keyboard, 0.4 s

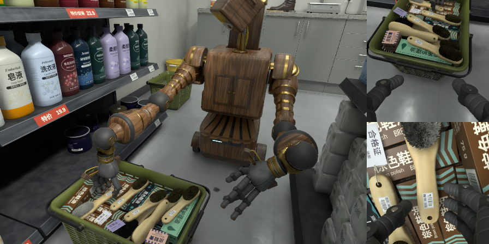R -265 647 706, -3 100 1, -81 -3 59, 44, tips 0 -31 145, 23 30 146, 0 30 146, -23 30 146. L 160 501 571, -72 67 18, 25 0 97, 68, tips 0 44 145, 23 -100 131, 0 -42 146, -23 -100 131. Camera 880, 1 44 90, 100 -3 0

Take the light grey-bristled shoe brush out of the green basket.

R> d1 f7 s4 q1
